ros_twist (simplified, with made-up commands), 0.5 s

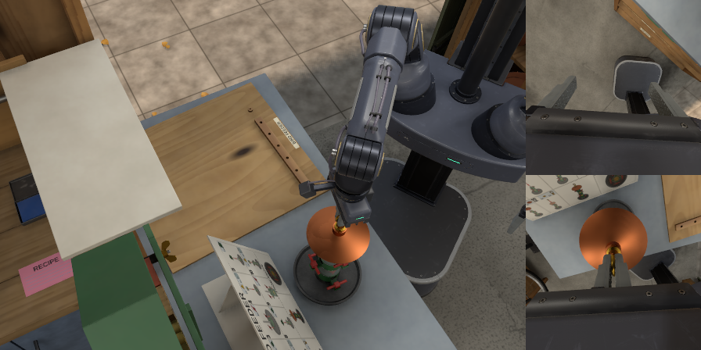R 601 -92 320, 1 0 -100, -68 -73 0, 5. L 423 282 301, 0 0 -100, 0 -100 0, 110. Base. Camera 1114 31 1306, -45 -27 -85, -53 85 0

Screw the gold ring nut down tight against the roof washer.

right_twist: {linear: {x: 0.001, y: 0.000, z: 0.002}, angular: {x: 0.01, y: 0.01, z: -2.11}}
right_gripper: {position: 0.044}
left_twist: {linear: {x: 0.000, y: 0.000, z: 0.000}, angular: {x: 0.00, y: 0.00, z: 0.00}}
left_gripper: {position: 0.110}
cmd_vel: {linear: {x: 0.000, y: 0.000}, angular: {z: 0.000}}
